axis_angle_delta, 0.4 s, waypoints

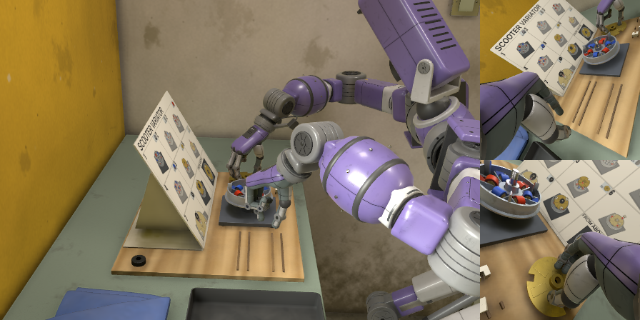R 554 -192 36, 0 0 -100, 83 56 0, 38, tips 15 20 124, 23 73 126, 6 73 125, -10 40 66. L 471 239 150, 0 0 -100, -82 57 0, 11, tips 15 -28 124, 15 -65 125, 7 -43 74, -10 -40 66. Base. Camera 441 1114 657, 9 -91 -40, -99 -11 2

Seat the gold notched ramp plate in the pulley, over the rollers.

right position: 0.0 0.0 0.0; rotation: -0.43 0.20 0.88 0.9; gripper: 2.3; thumb: 0.0 0.8 0.0; index: 0.0 -1.0 0.0; middle: 0.0 -0.8 0.0; ring: 0.0 0.1 0.0
left position: 0.0 -0.1 0.0; rotation: 0.24 0.01 0.97 0.8; gripper: 1.1; thumb: 0.0 0.0 0.0; index: 0.0 0.0 0.0; middle: 0.0 0.0 0.0; ring: 0.0 0.0 0.0
base: 0.0 0.0 0.0
